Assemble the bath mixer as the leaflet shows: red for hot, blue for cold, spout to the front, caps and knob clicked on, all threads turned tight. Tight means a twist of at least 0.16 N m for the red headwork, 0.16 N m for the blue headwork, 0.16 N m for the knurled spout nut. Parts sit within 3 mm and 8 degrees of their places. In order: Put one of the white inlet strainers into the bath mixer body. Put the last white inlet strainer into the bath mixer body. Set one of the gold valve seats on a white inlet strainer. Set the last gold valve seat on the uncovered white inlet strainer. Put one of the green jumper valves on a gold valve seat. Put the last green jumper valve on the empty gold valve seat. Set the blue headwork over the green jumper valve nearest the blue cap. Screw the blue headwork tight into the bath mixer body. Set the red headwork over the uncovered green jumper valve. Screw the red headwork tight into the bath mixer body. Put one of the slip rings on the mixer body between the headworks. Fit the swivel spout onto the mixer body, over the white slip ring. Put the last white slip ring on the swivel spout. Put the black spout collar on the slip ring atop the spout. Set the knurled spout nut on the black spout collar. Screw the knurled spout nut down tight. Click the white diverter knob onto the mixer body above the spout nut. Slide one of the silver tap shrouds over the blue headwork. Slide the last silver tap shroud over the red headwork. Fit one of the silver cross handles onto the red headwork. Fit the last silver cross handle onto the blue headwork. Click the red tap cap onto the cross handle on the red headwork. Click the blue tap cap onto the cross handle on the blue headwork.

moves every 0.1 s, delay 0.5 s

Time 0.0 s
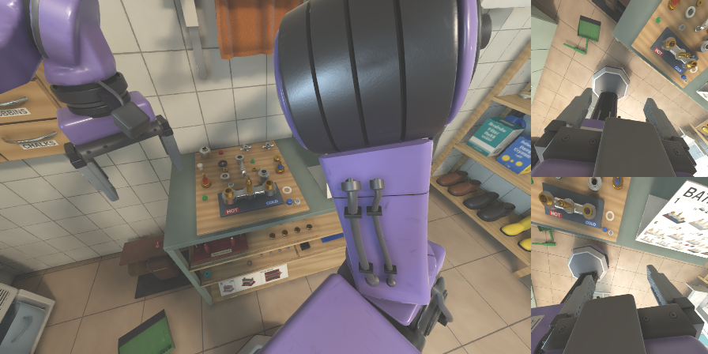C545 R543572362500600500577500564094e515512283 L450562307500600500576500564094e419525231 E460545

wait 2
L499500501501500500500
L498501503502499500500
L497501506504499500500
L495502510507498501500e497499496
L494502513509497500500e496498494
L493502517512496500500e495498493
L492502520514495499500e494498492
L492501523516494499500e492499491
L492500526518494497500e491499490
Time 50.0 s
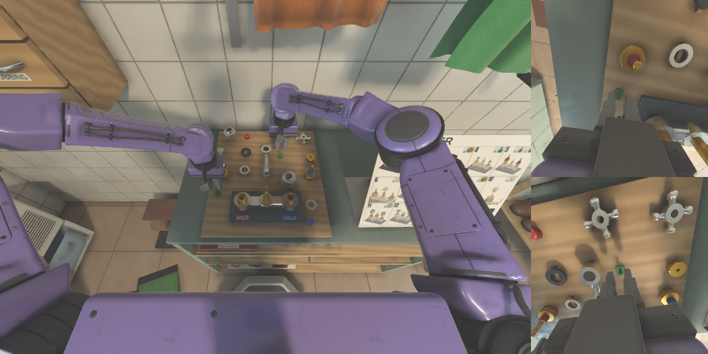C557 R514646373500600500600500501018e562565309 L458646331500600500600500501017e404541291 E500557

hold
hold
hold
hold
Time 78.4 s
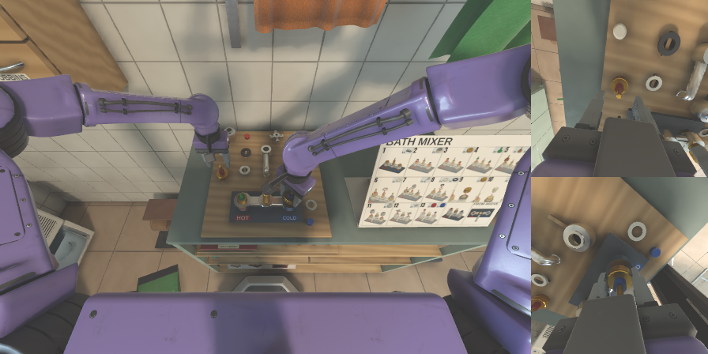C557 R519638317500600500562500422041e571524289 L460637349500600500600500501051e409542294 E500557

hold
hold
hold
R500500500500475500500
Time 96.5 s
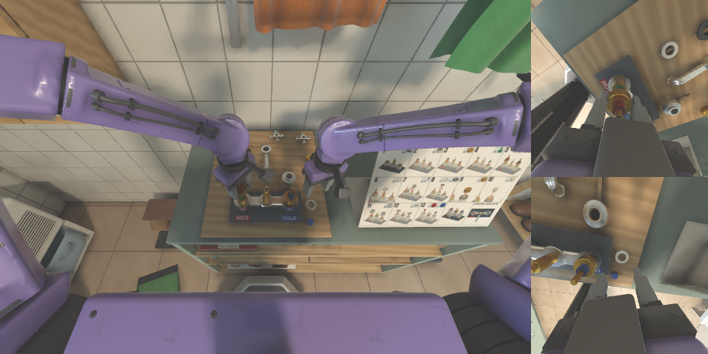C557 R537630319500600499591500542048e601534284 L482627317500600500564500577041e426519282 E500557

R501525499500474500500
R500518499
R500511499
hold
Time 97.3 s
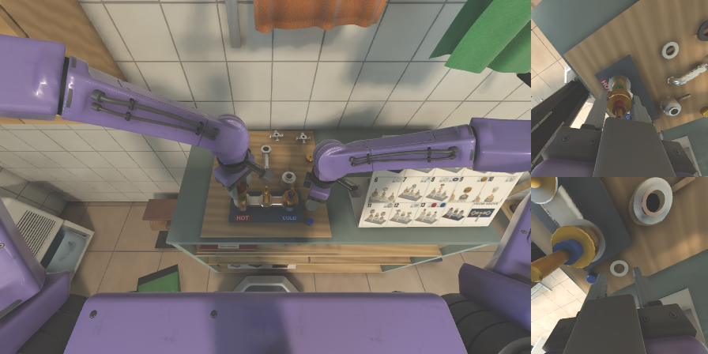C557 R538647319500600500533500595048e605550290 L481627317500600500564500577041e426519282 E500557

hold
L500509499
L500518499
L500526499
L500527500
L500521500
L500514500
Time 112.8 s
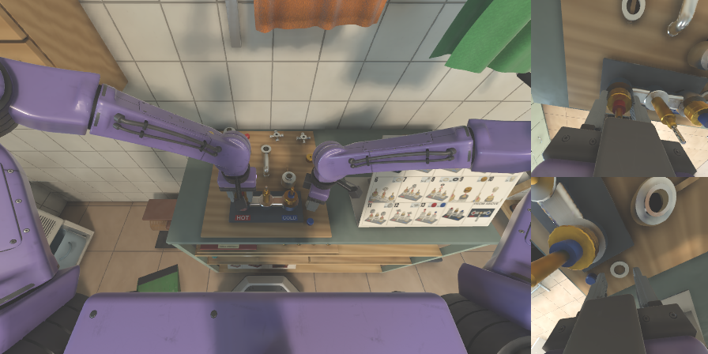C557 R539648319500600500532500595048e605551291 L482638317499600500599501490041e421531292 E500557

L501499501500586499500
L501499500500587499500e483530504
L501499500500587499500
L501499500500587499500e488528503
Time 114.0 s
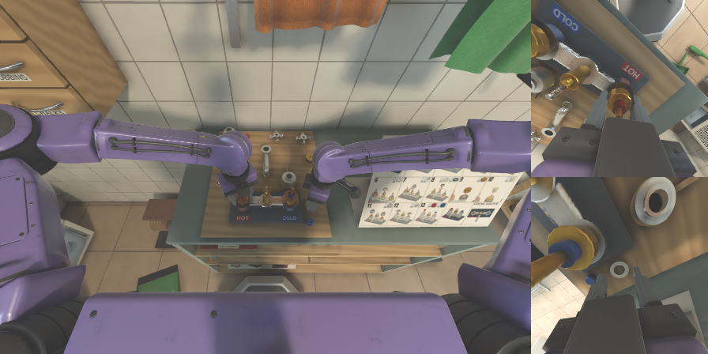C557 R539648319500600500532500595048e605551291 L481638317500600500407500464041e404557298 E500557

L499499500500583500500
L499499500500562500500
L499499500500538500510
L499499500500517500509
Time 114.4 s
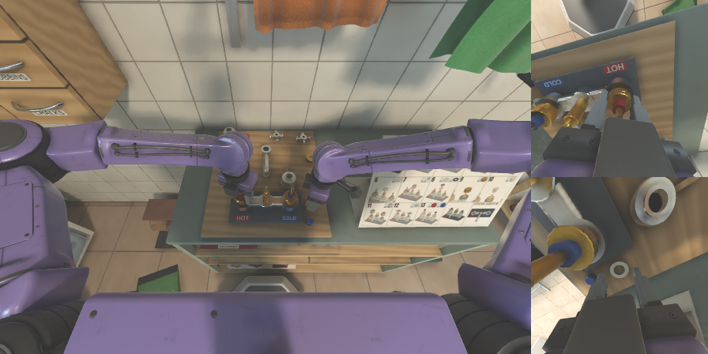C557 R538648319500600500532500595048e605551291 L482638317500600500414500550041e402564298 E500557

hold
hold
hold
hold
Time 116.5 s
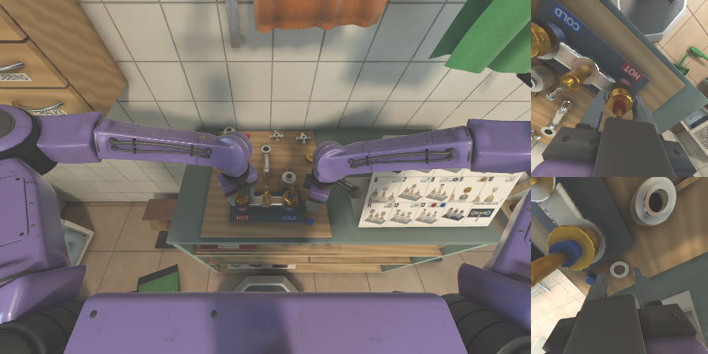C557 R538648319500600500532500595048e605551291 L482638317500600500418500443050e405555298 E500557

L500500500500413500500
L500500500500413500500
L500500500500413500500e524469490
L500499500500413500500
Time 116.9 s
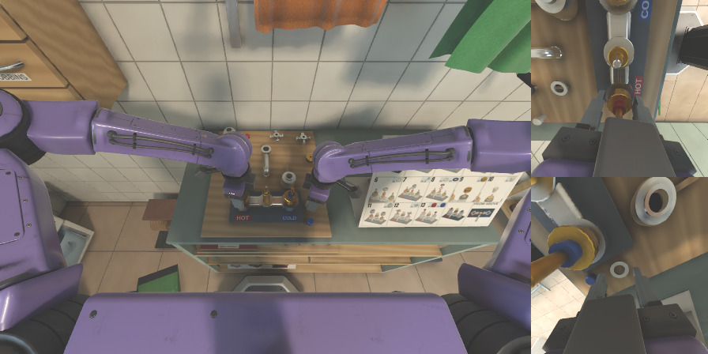C557 R539648319500600500532500595048e605551291 L482638317500600500493500400050e409547297 E500557

L500499500500413500500e528470488
L500499500500414500500
L499500500500414500500e534471485
L499500500500414500500
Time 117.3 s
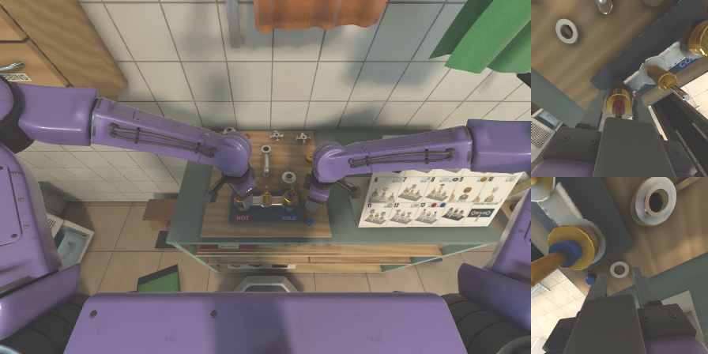C557 R539648319500600500532500595048e605551291 L482639317500600500573500432050e415539295 E500557

L499500500500413500500e538475482
L500500501500413500500
L500500501501421500486
L500500501501463500500
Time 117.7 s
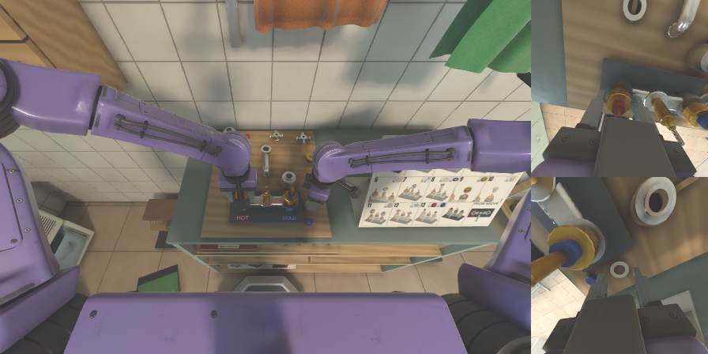C557 R538648319500600500532500595048e605551291 L482638317499600500599501514050e423529292 E500557

L500499501501511500500
L500499500500553500500e474512512
L500499500500575500500
L500499500500583500500e457524519
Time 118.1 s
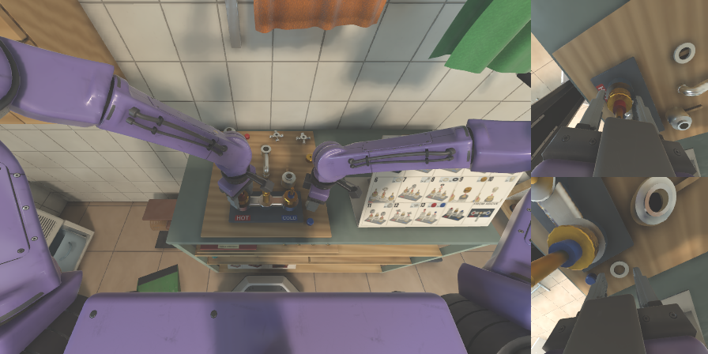C557 R538648319500600500532500595048e605551291 L482638317500600499552501586050e434521287 E500557

L500499500500586500500
L500499501500586499500
L500499501500586499500e461531516
L500499501500587499500
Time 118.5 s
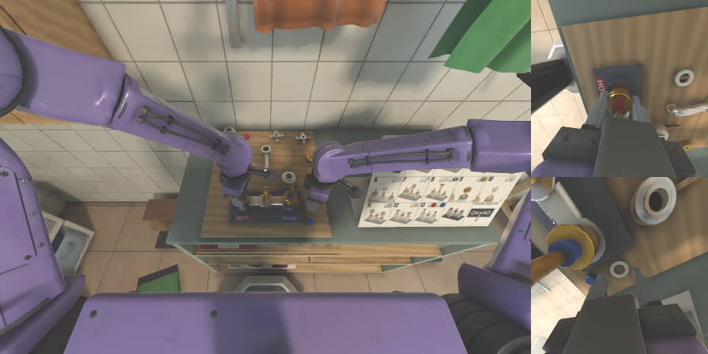C557 R538648319500600500532500595048e605551291 L481638317500600500536500593040e438519285 E500557

L500499501500587500500e467534513
L500499501500587500500
L501500501500586500500e473534510
L501500501500586500500
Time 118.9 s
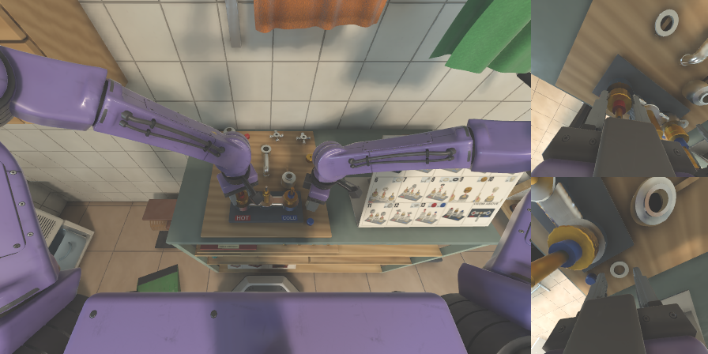C557 R539648319500600500532500595048e605551291 L482638317499600500594501533040e427526290 E500557

L501500501500587499500e478532507
L501500501500587499500
L501500500500587499500e482531505
L501500500500587499500
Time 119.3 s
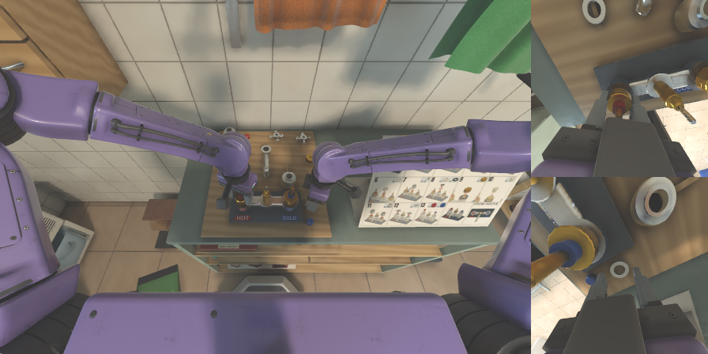C557 R539648319500600500532500595048e605551291 L481639317500600500585500448040e417536294 E500557

L501500500500587499500e485529503
L501500500500587500500
L501500500500587500500e488527502
L501500500500587500500
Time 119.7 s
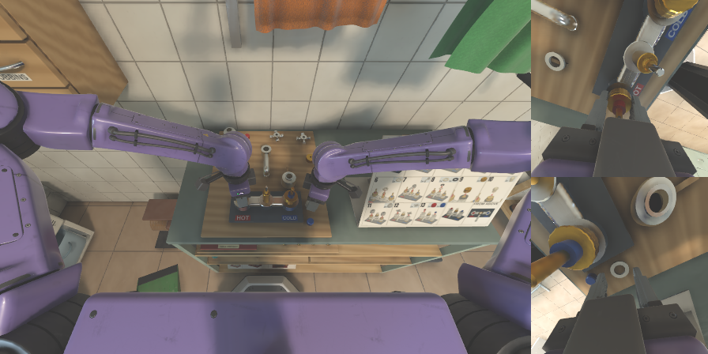C557 R539648319500600500532500595048e605551291 L482639317500600500513500401040e410545296 E500557

L501500500500587499500e490526501
L500500500500587499500e493527501
L500500500500587499500
L500500500500587499500e494525500
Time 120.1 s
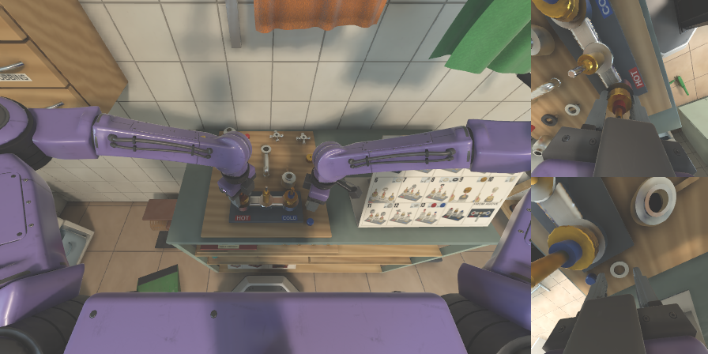C557 R539648319500600500532500595048e605551291 L482639317500600500431500428040e406553297 E500557

L500500500500587499500
L500500500500587499500e494524499
L500500500500583500500
L500499500500562500500
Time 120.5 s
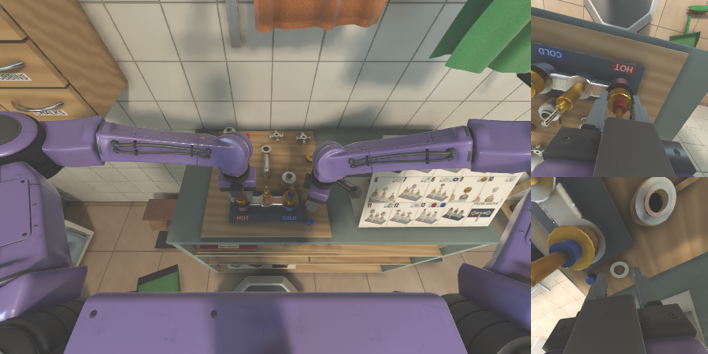C557 R539648319500600500532500595048e605551291 L482639317500600500400500497040e403561298 E500557

L500499500500538500510
hold
hold
hold
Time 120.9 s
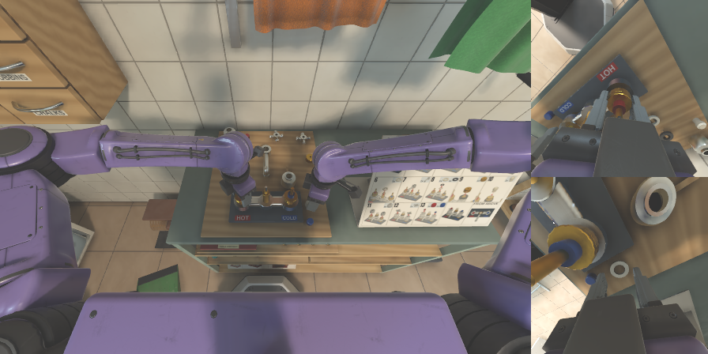C557 R538648319500600500532500595048e605551291 L482639317500600500444500583040e402568298 E500557

hold
hold
L500500500500476500500e500498500
L500500500500452500500
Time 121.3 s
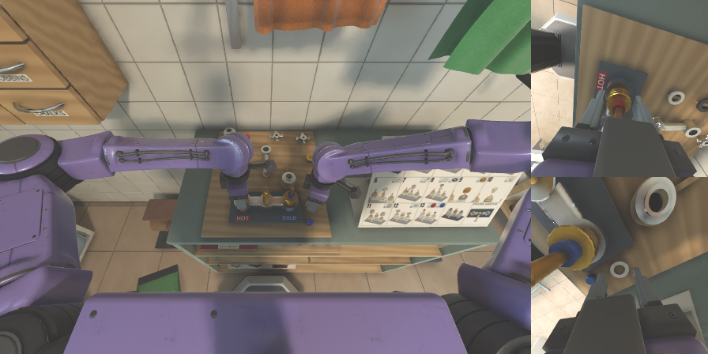C557 R539649319500600500532500595048e605551291 L482639317500600500494500600050e401571298 E500557

L500500500500430500500e501487500
L500500500500421500500
L500500500500418500500
L500500499500416500500e505478500
L500500500500416500500
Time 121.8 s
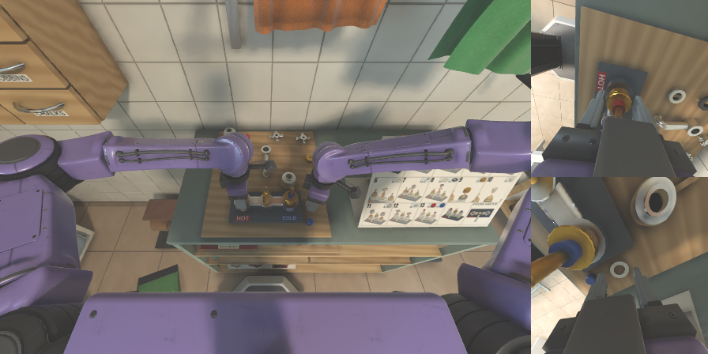C557 R539649319500600500532500595048e605551291 L482639317500600500493500600050e401571298 E500557

L500500499500416500500e505479499
L500500500500416500500
L500500500500416500500e506476498
L500499500500416500500
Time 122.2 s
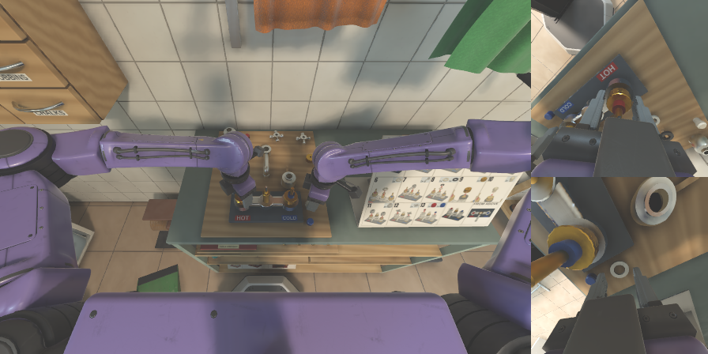C557 R539648319500600500532500595048e605551291 L482639317500600500428500569050e402566298 E500557

L500499500500416500500e509476498
L500499500500416500500
L500500500500416500500e511476497
L500500500500416500500
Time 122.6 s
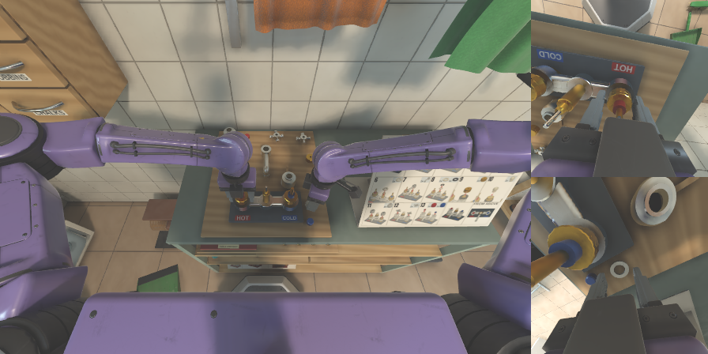C557 R539648319500600500532500595048e605551291 L482639317500600500400500490050e404560298 E500557

L500500500500416500500e514474496
L500499500500416500500
L500499500500416500500e517473494
L500500500500416500500
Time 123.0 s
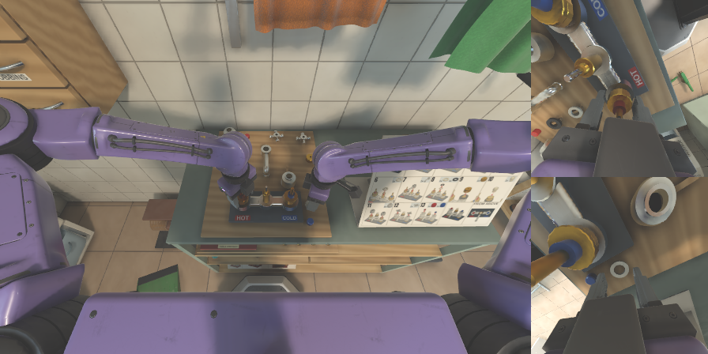C557 R538648319500600500532500595048e605551291 L482639317500600500443500418050e406552297 E500557

L500500500500420500500
L500500500500440500500e516479494
L500499500500463499500
hold
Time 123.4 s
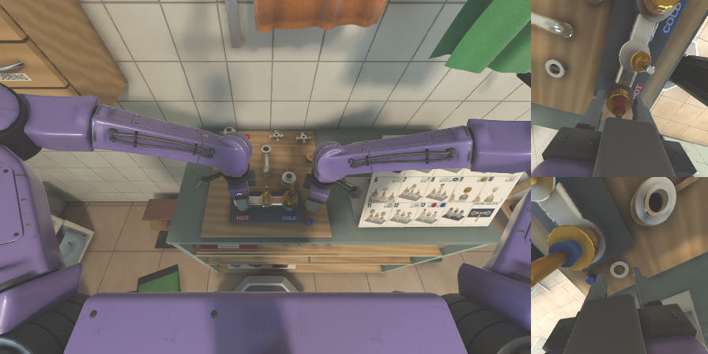C557 R538648319500600500532500595048e605551291 L482639317500600500525501403050e411544296 E500557

hold
L499500500
hold
L500500500500504500484
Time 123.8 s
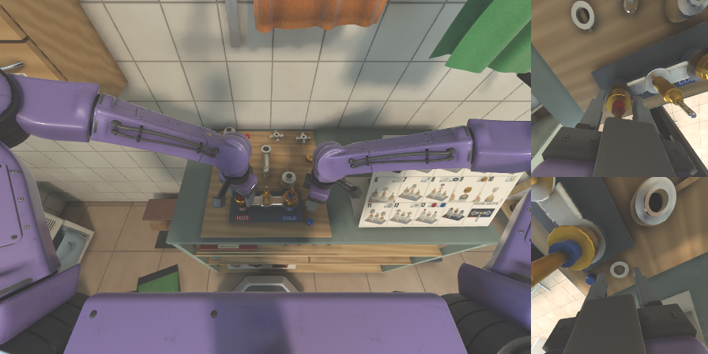C557 R538648319500600500532500595048e605551291 L482639317499600500588501452050e417536294 E500557

L500500500500521500500
L500500500500541500500
L500500500500558500500e484521506
L500500500500566500500
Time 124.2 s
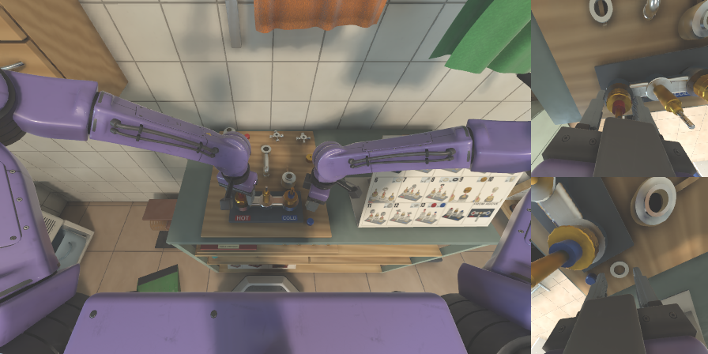C557 R539648319500600500532500595048e605551291 L482639317500600500594500466050e418535294 E500557

L500500500500564500493e483525506
L500500500500558500504
L500500500500553500500
L500500500500550500500e490519504
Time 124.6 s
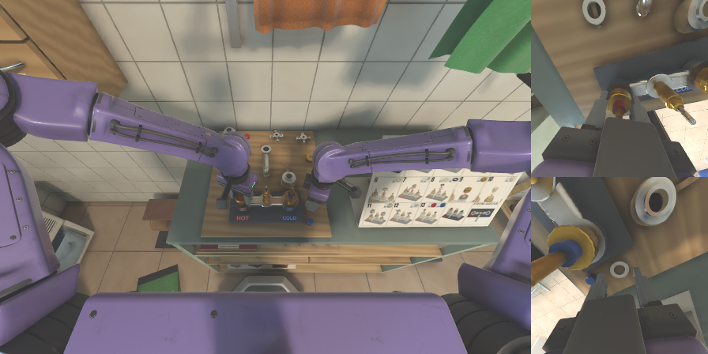C557 R538648319500600500532500595048e605551291 L482639317500600500588500452041e416536294 E500557

L500500500500549500500
L500500500500549500500
L500500500500549500500e491518503
L500500500500549500500
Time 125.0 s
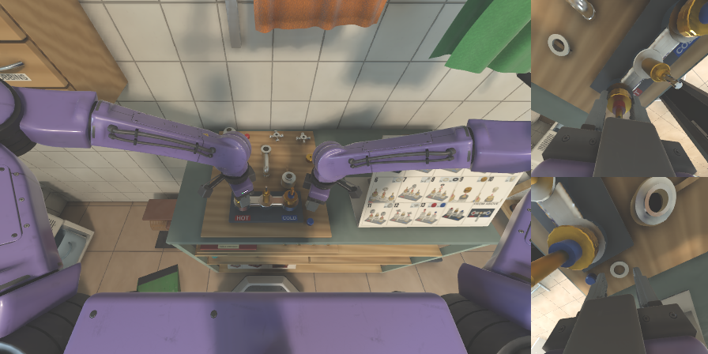C557 R539648319500600500532500595048e605551291 L482639317500600500541500409041e411543296 E500557

L500500500500548499500
L500500500500548499500
L500500500500548499500e493515501
L500500500500547500500
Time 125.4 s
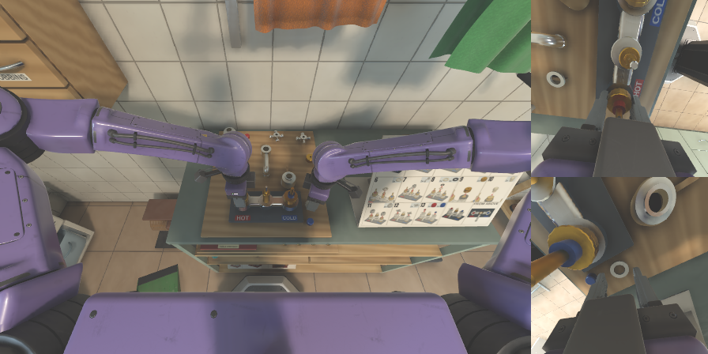C557 R539648319500600500532500595048e605551291 L482639317500600500491500400041e409548297 E500557

L500500500500500500500
hold
hold
hold
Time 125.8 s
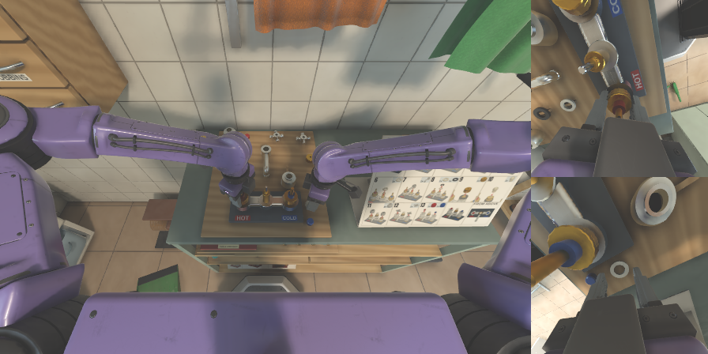C557 R539648319500600500532500595048e605551291 L482639317500600500444500417040e406552297 E500557

hold
R500501500 L500500500500499500500
R500509500 L500500500500506500500e499506501
R500517500 L500500500500513500500
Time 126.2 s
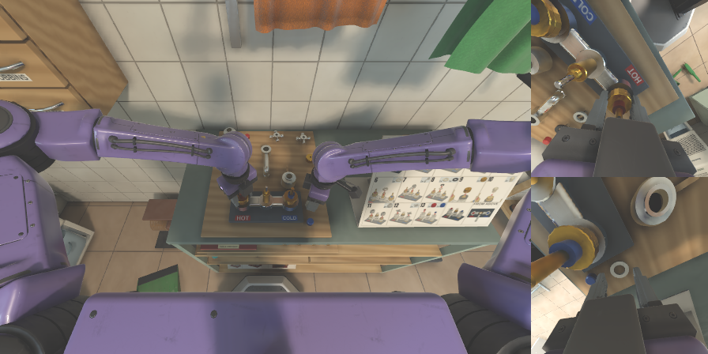C557 R539648319500600500532500595048e605551291 L482639317500600500428500431040e406554297 E500557

R500521500 L500500500500520500500
R500520500 L500500500500524500500
L500500500500525500500
L500500500500524500500
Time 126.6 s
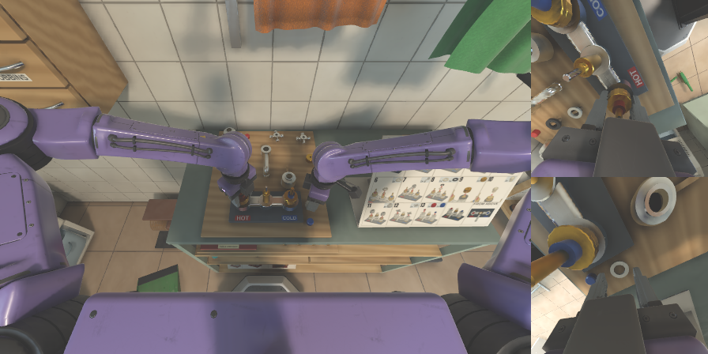C557 R539648319500600500532500595048e605551291 L482639317500600500434500425040e406553297 E500557

R500503500 L500500500500518500500
L500500500500512500500
hold
R500500500500500500476
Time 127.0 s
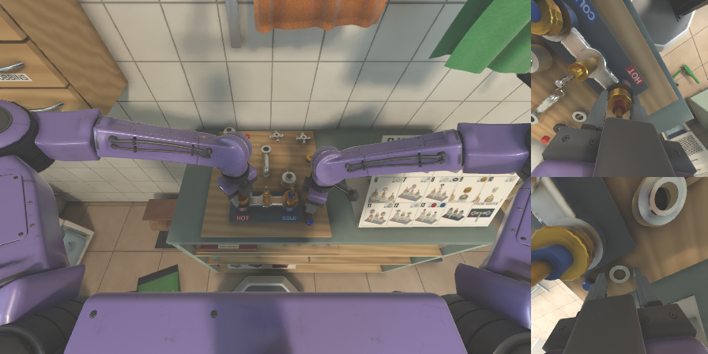C557 R539654319500600500532500595048e604553293 L482639317500600499424500435040e405554297 E500557

hold
hold
hold
hold
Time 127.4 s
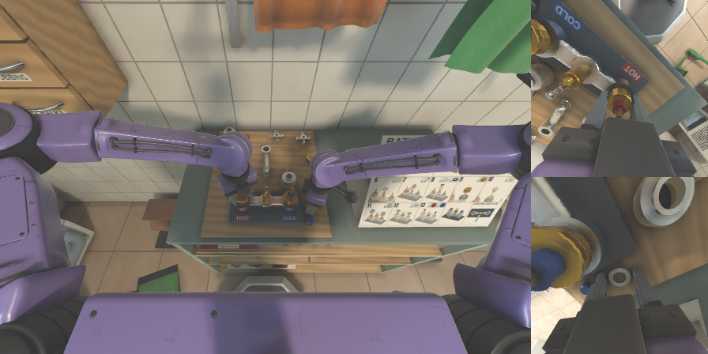C557 R539655319500600500532500595048e603554293 L482639317500600499413500452041e405556298 E500557

hold
L500500500500501500510
hold
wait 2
L500496499
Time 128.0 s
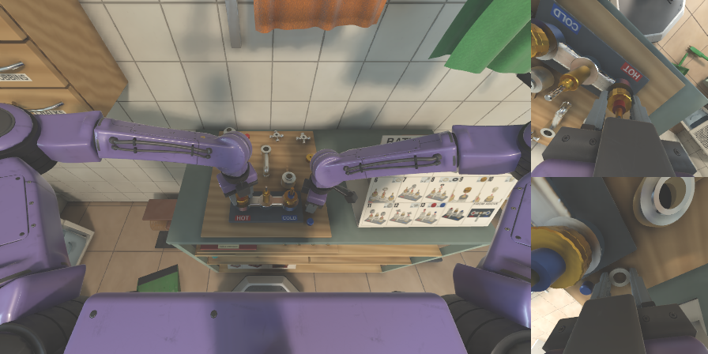C557 R539655319500600500532500595036e603554293 L482639317500600499412500453041e405556298 E500557

L500489499e497498498
L500482500500494500500
L500478500500485500500
L499476500500473500500
L499476499500462500500
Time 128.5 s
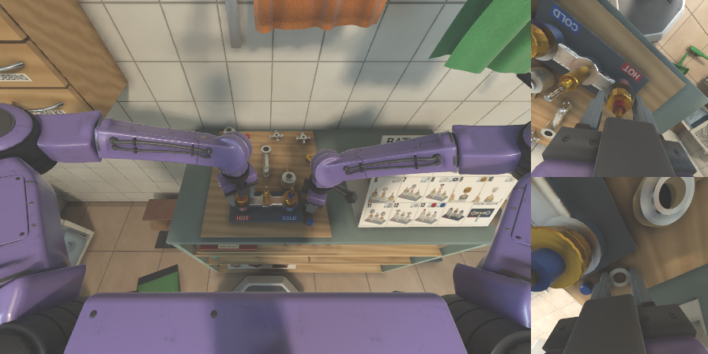C557 R539655319500600500532500595036e603554293 L481639317500600499411500454051e405556298 E500557

L498476498500455500500e501474490
L497476497500452500500e501474489
R500496499500501500500 L495477497500450500500e500474487
R500489500 L493478496500450500500e499473485
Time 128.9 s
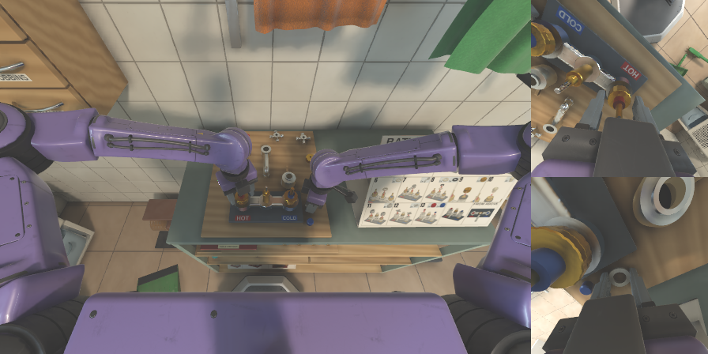C557 R539656319500600500532500595036e603554293 L482635317500600499413500450051e404554297 E500557

R500475500500507500500 L491480494500450500500e498473483
R499459500500517500500 L489482492499450500500e497474481
R496444500500527500500 L487484490499450500500e495476480
R492434499500535500500 L485487489500449500500e494477479
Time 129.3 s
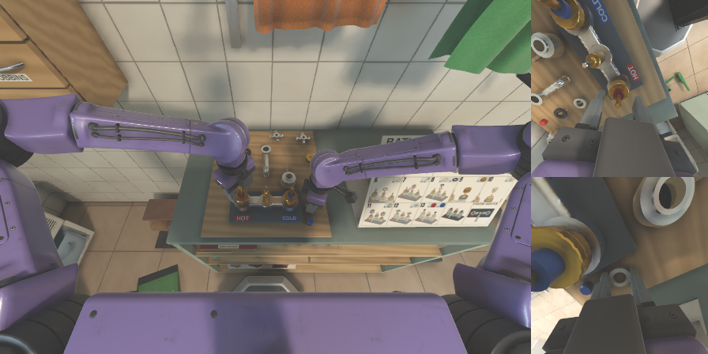C557 R539656319500600500532500595036e603554293 L481628317500600500440500420051e404547294 E500557

R486429499500538500500 L483491487500449501500e493479478
R479429498499540500500 L481496487500449501500
R468436498499541500500e473456489 L481499486499450501500
R454446497499541500500e458458497 L481501487499450500500
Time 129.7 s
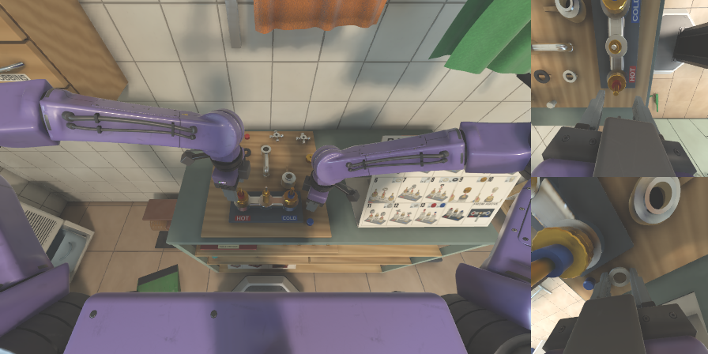C557 R539650319500600500537500593036e604551291 L479622315501600500488500401051e404539289 E500557

R441461497499542500500e445462505 L481502487499450500500
R432478497500541500500e434468510 L480504487500450500500
R430491497500540500500e430476511 L480504487500449500500
R432499497500537501500e431483509 L481504486500449500500
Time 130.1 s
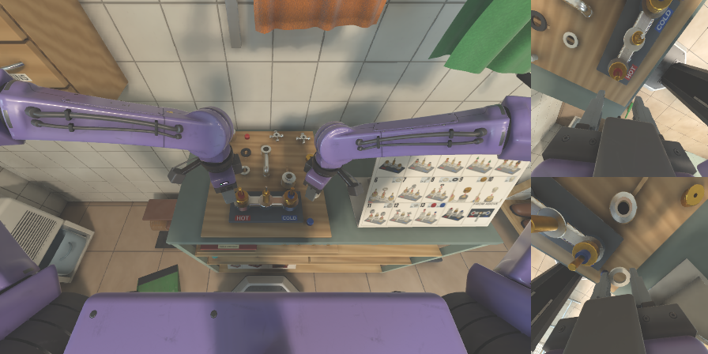C557 R535630319500600501568500573036e603539286 L474619312500600501539500408051e402532283 E500557

R445504497500530501500e443490507 L482504486500452500500
R461508498500520501500e460497506 L482503486500458500500
R478509499 L485503489500468500500
L490502493499480500500
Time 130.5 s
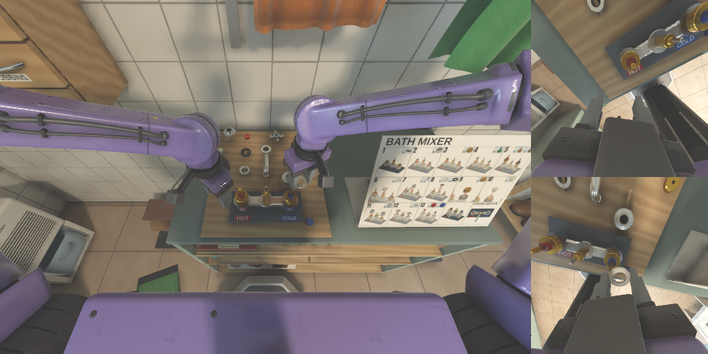C557 R521617319501600500592499538036e589527286 L469619308500600500579500439051e400527276 E500557

R496504500
L499500499
hold
hold
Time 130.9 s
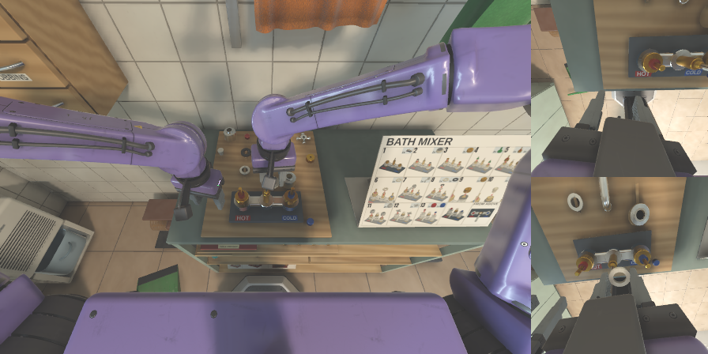C557 R503617318501600499600499505036e571522288 L463620304500600500599500485051e400522269 E500557

hold
hold
hold
hold
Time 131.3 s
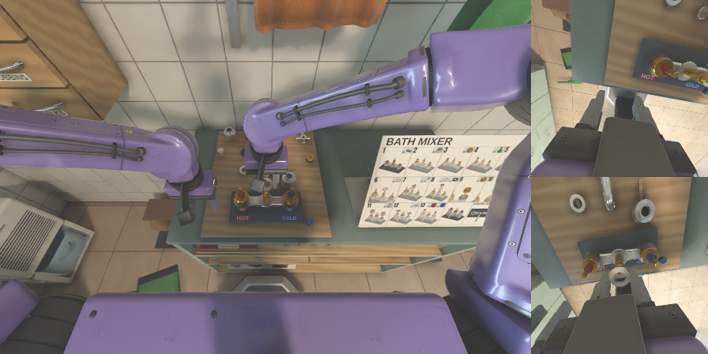C557 R500618318500600499600500502036e568523289 L460621302500600500600500502051e399521267 E500557

R500512499
R501523498
R501532498
R500532499
R500525500
R500517500
R500510500e499505504
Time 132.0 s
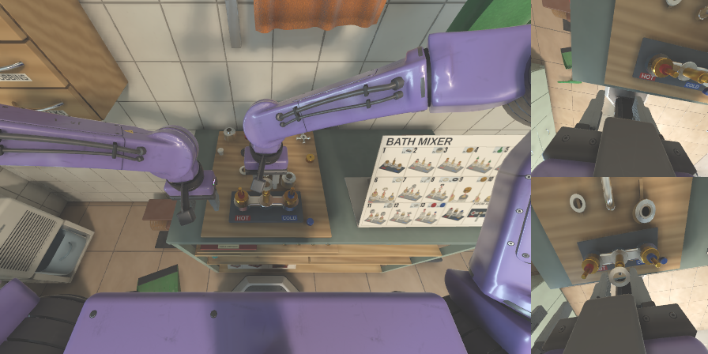C557 R500620318500600500600500502036e568523289 L461621302500600499600500502051e399521267 E500557

Re501503503
hold
hold
hold
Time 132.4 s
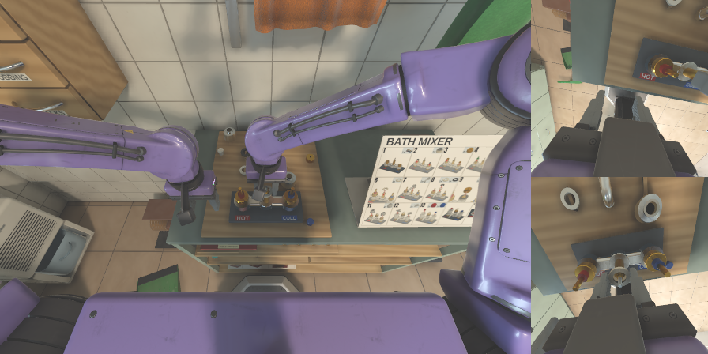C557 R500629317500600499600500502036e565526292 L461621302500600499600500502051e399521267 E500557

hold
R500507499
R500515500
R501524500
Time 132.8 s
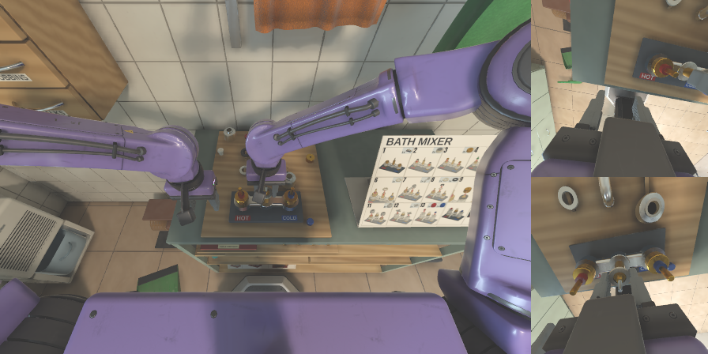C557 R500630317500600500600500502036e564527293 L461621302500600499600500502051e399521267 E500557

R500527500
R500526500e492512508
R500522499e493511507
R500515500e496507505
Re498504503
hold
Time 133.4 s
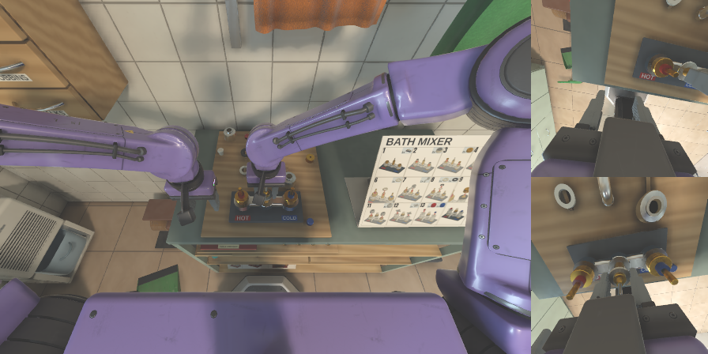C557 R500634317500600499600500502036e563528294 L461621302500600499600500502051e399521267 E500557

hold
hold
hold
R500500500500500500511
